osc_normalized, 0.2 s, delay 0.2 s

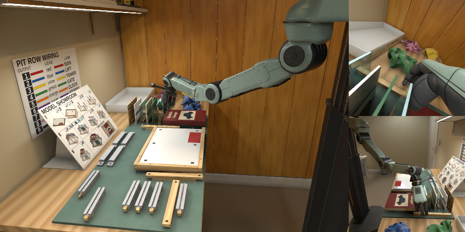R 688 -562 49, 19 1 -98, 3 -100 -1, 25, tips 19 34 148, 30 78 150, 8 78 150, -14 48 80. Base. Camera 329 914 581, 19 -92 -36, -98 -19 -3

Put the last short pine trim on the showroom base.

[0.000, 0.001, -0.042, 0.000, 0.000, 0.000, 0.57, 0.000, 0.000, 0.000, 0.000, 0.000, 0.000, 0.000, 0.000, 0.000, 0.000, 0.000, 0.000, 0.000, 0.000, 0.000]
